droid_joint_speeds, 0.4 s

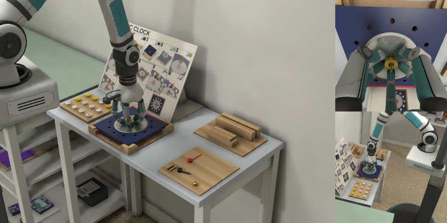R joints -10 48 117 0 15 -37, 483 79 49, 0 0 -100, 68 73 0, 32, tips 0 -24 146, 22 -7 147, 14 20 147, -14 19 147, -23 -7 146. Torso joints 787. Base. Camera -260 -1207 923, 50 71 -49, 81 -58 -1

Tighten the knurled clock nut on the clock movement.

[0.00, -0.01, 0.00, 0.01, 0.01, -1.94, 0.80, 0.000, 0.000, 0.000, 0.000, 0.000, 0.000, 0.000, 0.000, 0.000, 0.000, 0.000, 0.000, 0.000, 0.000, 0.000, 0.000, 0.000, 0.000, 0.000]
